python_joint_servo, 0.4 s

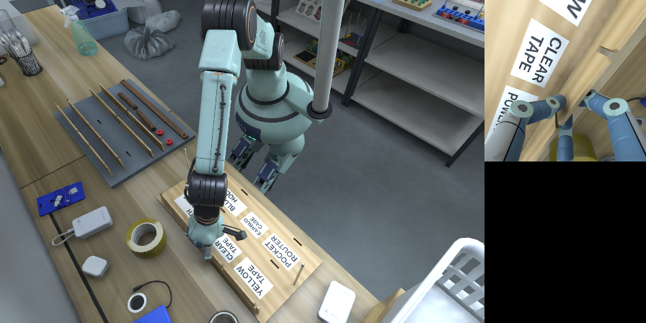R joints -34 38 88 -18 40 47, 473 315 55, 15 -1 -99, 99 0 15, 10, tips 0 -7 145, 14 8 146, -14 9 146. Torso joints 199. Base. Camera 604 620 810, -41 -47 -78, -75 66 0
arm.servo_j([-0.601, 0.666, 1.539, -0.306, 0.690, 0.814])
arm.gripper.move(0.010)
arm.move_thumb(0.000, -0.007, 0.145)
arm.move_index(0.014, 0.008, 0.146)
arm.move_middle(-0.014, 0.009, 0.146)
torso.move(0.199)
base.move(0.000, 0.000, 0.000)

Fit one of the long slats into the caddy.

arm.servo_j([-0.601, 0.671, 1.534, -0.305, 0.691, 0.813])
arm.gripper.move(0.009)
arm.move_index(0.014, 0.007, 0.146)
arm.move_middle(-0.014, 0.008, 0.146)
